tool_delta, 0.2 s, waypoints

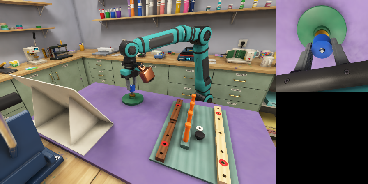R -55 349 727, 1 100 0, 72 -1 69, 38. Camera 440, -2 47 88, 100 5 0

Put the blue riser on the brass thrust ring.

R500500525500500500491
